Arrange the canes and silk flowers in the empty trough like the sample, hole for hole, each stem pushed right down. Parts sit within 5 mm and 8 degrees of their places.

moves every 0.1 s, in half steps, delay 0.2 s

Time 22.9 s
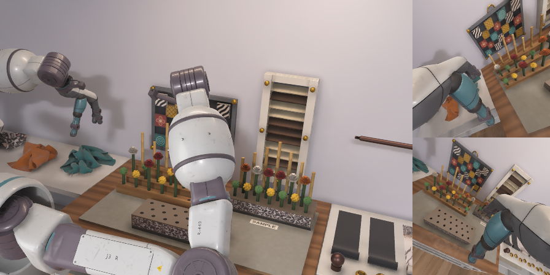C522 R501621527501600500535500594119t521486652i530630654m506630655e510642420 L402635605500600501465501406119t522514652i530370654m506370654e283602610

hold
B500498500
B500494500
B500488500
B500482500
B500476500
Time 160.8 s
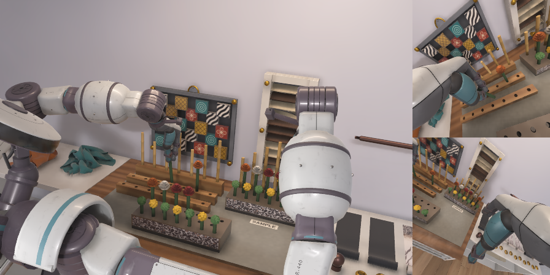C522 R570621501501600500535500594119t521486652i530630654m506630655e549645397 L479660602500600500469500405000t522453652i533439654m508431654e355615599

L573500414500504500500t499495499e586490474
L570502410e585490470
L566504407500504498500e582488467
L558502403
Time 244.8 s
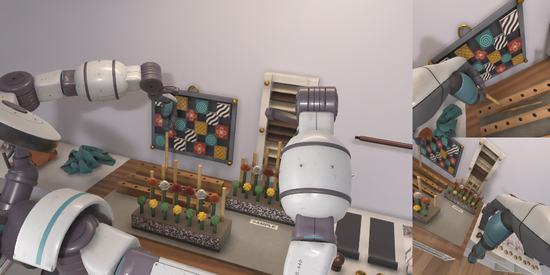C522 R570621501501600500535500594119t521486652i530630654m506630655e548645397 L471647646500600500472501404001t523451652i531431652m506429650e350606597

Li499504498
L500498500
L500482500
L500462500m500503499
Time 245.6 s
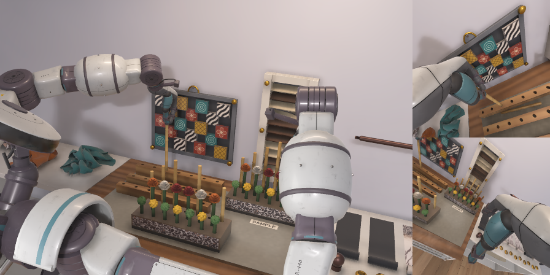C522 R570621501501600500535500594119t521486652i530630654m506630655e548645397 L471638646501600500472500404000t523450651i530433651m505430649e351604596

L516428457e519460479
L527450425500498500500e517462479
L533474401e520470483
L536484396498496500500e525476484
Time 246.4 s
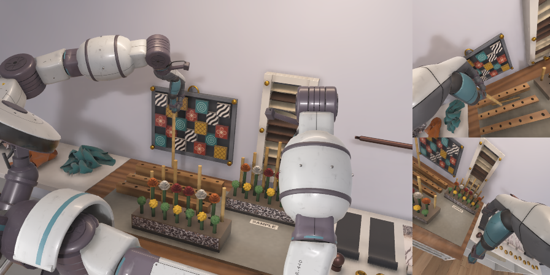C522 R570621501500600500535500594119t521486652i530630654m506630655e548645397 L480620619501600500474500403000t523450651i530433651m505430649e359590588

L535512394496496499500e539486482
L536514396496496501500e543488481
L536516396498496500500e546486478
L536518398498496500500e548486476
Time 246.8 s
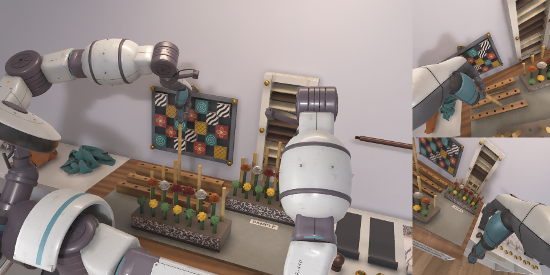C522 R570621501501600500535500594119t521486652i530630654m506630655e548645397 L487622597501600498478499403000t523450651i530433651m505430649e365586585

L533518407e544490479
L527520419498498500500e539494482
L518518442e528498487
L512514464e518500491
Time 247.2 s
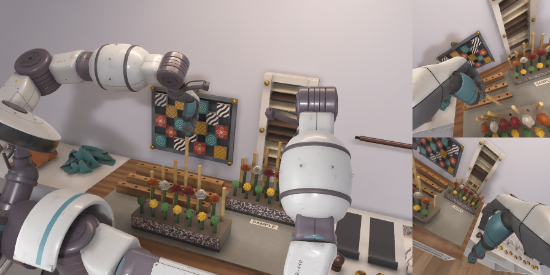C522 R570621501501600500535500594119t521486652i530630654m506630655e548645397 L494625577501600498480498402000t523450651i530433651m505430649e375583580

L504508484
L501502496
L500500500
hold
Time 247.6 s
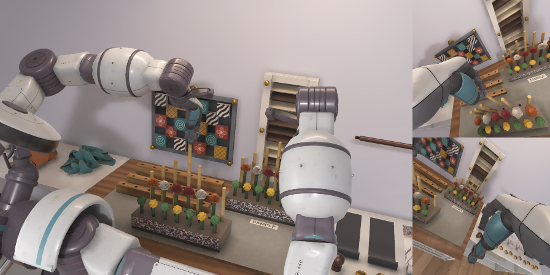C522 R570621501500600500535500594119t521486652i530630654m506630655e548645397 L497628571501600497481498402000t523450651i530433651m505430649e380583578

hold
hold
L495506489
L492512477
L492516477
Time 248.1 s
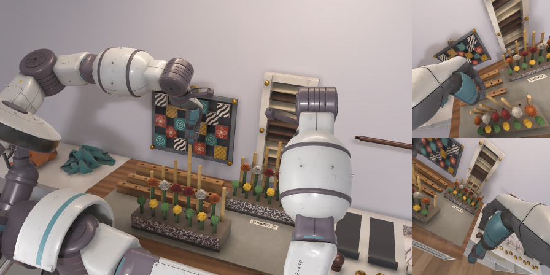C522 R570621501501600500535500594119t521486652i530630654m506630655e548645397 L497628571501600497480497402000t523450651i530433651m505430649e380583578

L494516485
L499516494498500500500
L500516498
L500518500
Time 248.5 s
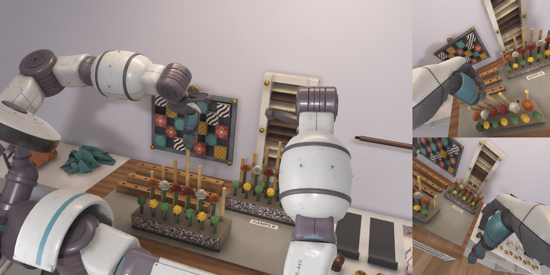C522 R570621501501600500535500594119t521486652i530630654m506630655e548645397 L495631567502600497480498402000t523450651i530433651m505430649e380584578

L500522500
L500528498e501506504
L501534498502500500500e503506503
L501538496e505508503
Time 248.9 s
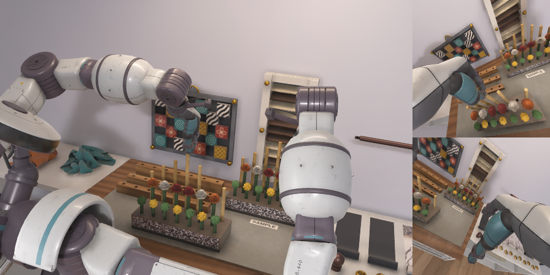C522 R570621501501600500535500594119t521486652i530630654m506630655e548645397 L495635567501600496480497402000t523450651i530433651m505430649e380585580

L501538496
L500530498
L500520500
hold
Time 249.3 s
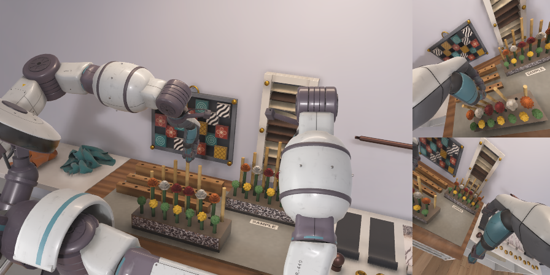C522 R570621501501600500535500594119t521486652i530630654m506630655e548645397 L496643566502600497480498402000t523450651i530433651m505430649e381587580

L500502500
hold
hold
Lt499502500i500498500m500498500
Lt500501499i499498500
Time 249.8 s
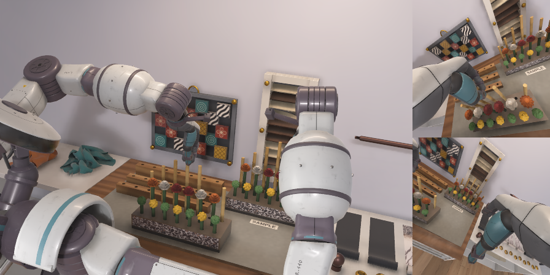C522 R570621501501600500535500594119t521486652i530630654m506630655e548645397 L495644566502600497480498402000t523450651i530433651m505430649e381589581

Lt500501499i499498500
Lt501502499i499498500m501498500
Lt501504500i500498500m501498500
Lt500506501i500498500m501498500
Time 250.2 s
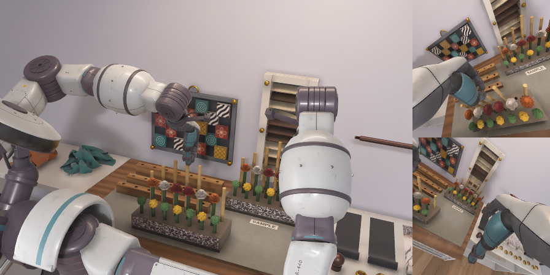C522 R570621501501600500535500594119t521486652i530630654m506630655e548645397 L495644566502600497480498402001t523451651i529431651m505428649e381589581

Lt499503501i500498500m500498500
Lt498502501i500497501m500497501
Lt498502501i501496502m500496502
Lt498503501i501495502m500496502
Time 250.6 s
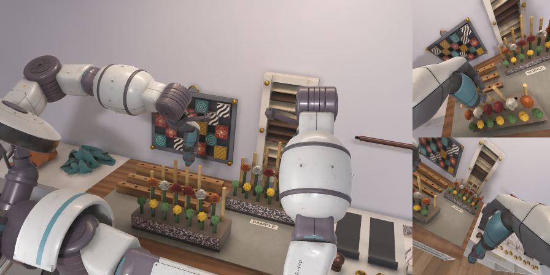C522 R570621501501600500535500594119t521486652i530630654m506630655e548645397 L495645566502600497480498402009t523456652i529429651m506425649e381589581

Lt499503501i500495502m500496502
Lt499503501i500495501m500496502
Li500496501
L500492500t500505500i504497501m503499502
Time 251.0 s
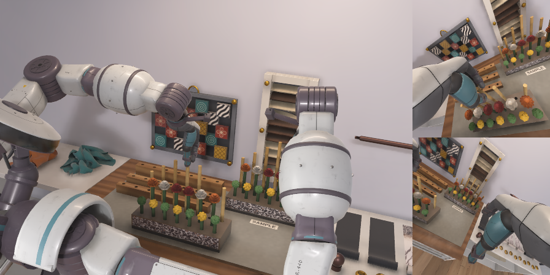C522 R570621501501600500535500594119t521486652i530630654m506630655e548645397 L495644566502600497480498402017t521459653i530423653m506420652e381589581

L500478500t500505500
L500458500
L500444500
L500444498e498472484
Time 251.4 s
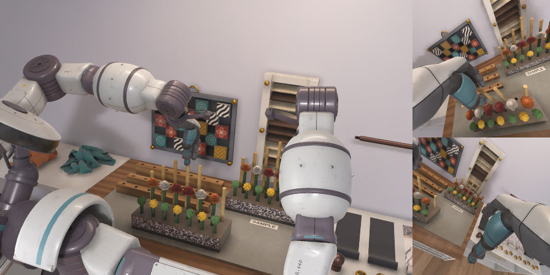C522 R570621501501600500535500594119t521486652i530630654m506630655e548645397 L495642566502600497480498402025t521464653i533419655m509418654e381588581

L500456500
L500472500
L500490500
hold
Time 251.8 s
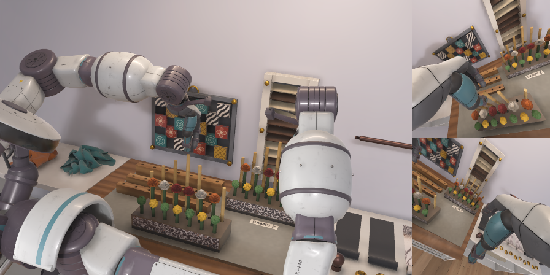C522 R570621501501600500535500594119t521486652i530630654m506630655e548645397 L495631566502600497480498402026t521465653i533419655m509419654e380583578

hold
hold
hold
Lt500503501i500495501m500503499
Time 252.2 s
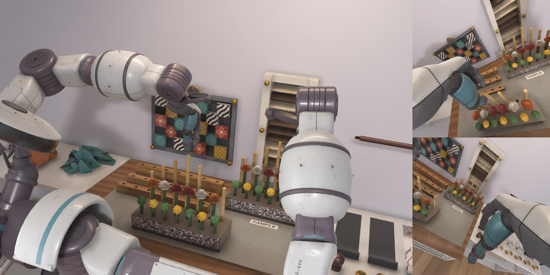C522 R570621501501600500535500594119t521486652i530630654m506630655e548645397 L495631566502600497480498402026t521465653i533419655m509419654e380583578

Lt500516503i498480504m499516487
Lt500533502i493465502m498526466
Lt500540498i493464498m499522450
Lt501533496i491472494m500510460
Lm501503478
